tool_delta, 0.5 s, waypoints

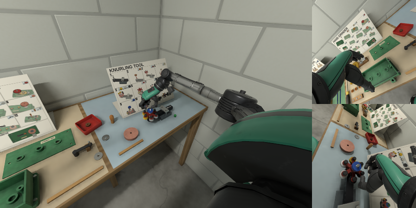R -23 444 532, 0 100 0, -97 0 -24, 13, tips 18 27 107, 18 67 108, 7 43 73, -10 40 65, -21 39 59. L -458 266 74, 0 100 0, 61 0 -79, 96, tips 15 12 123, 21 -106 124, 4 -106 125, -13 -107 122, -28 -104 102. Base. Head -38 34. Camera 1368, 3 61 79, 100 -4 0

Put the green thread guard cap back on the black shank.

R503483481500500526503t499498500i499502500m500500500r500500500l500500500 B500500500 E501500
